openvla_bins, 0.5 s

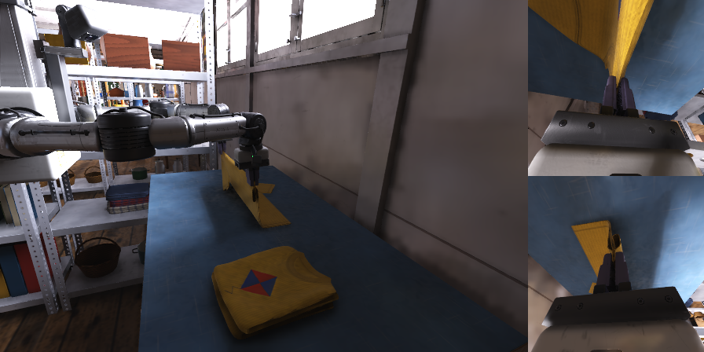R -36 14 808, 3 94 34, -93 15 -34, 4. L -193 -115 1185, 3 94 34, -93 15 -33, 5. Base. Camera 437, 3 -95 -31

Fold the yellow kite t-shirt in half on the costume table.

110 153 129 134 133 114 0 110 153 129 133 133 113 0 128 128 128
